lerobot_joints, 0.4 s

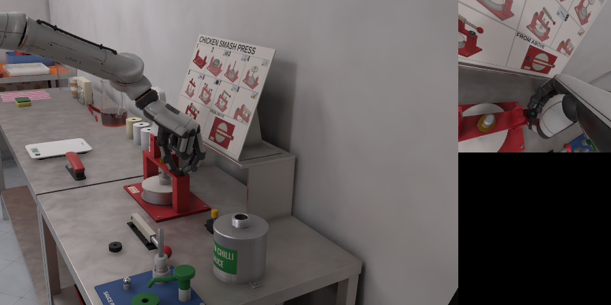R joints -11 15 98 -52 54 55, 695 42 144, 1 0 -100, 81 -59 1, 19, tips 17 46 176, 34 84 177, 8 88 177, -15 61 79, -31 60 72. Torso joints 409. Base. Camera 186 -1100 615, 47 82 -33, 87 -49 2
{"j1.pos": -11.3, "j2.pos": 15.0, "j3.pos": 98.2, "j4.pos": -52.3, "j5.pos": 53.9, "j6.pos": 55.3, "grip.pos": 14, "thumb_x.pos": 16.7, "thumb_y.pos": 46.0, "thumb_z.pos": 175.7, "index_x.pos": 34.5, "index_y.pos": 84.0, "index_z.pos": 177.4, "middle_x.pos": 8.0, "middle_y.pos": 87.9, "middle_z.pos": 177.5, "ring_x.pos": -14.7, "ring_y.pos": 60.7, "ring_z.pos": 79.4, "little_x.pos": -31.2, "little_y.pos": 59.5, "little_z.pos": 71.8, "t1.pos": 409.1, "forward.pos": 0.0, "left.pos": 0.0, "turn_left.pos": 0.0}

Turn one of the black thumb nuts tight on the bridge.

{"j1.pos": -11.2, "j2.pos": 15.0, "j3.pos": 98.1, "j4.pos": -52.4, "j5.pos": 54.5, "j6.pos": 55.5, "grip.pos": 17, "thumb_x.pos": 16.4, "thumb_y.pos": 43.3, "thumb_z.pos": 175.9, "index_x.pos": 34.5, "index_y.pos": 86.8, "index_z.pos": 177.8, "middle_x.pos": 8.0, "middle_y.pos": 90.3, "middle_z.pos": 178.0, "ring_x.pos": -15.0, "ring_y.pos": 61.1, "ring_z.pos": 79.0, "little_x.pos": -30.6, "little_y.pos": 59.5, "little_z.pos": 71.8, "t1.pos": 409.2, "forward.pos": 0.0, "left.pos": 0.0, "turn_left.pos": 0.0}
